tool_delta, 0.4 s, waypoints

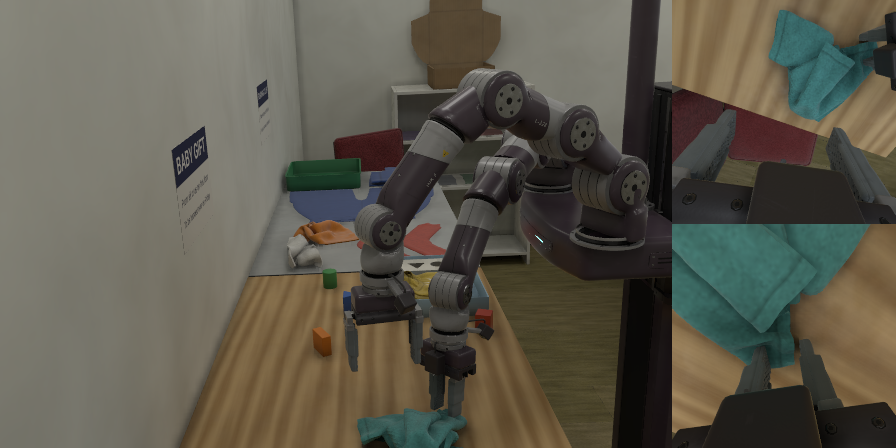R 167 706 1118, -5 100 -8, -64 3 76, 32. L 51 540 1006, 0 100 0, 99 0 16, 94. Base. Camera 734, -2 29 96, 100 5 0

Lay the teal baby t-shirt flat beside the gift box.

R497500511 L500500500 B500500500
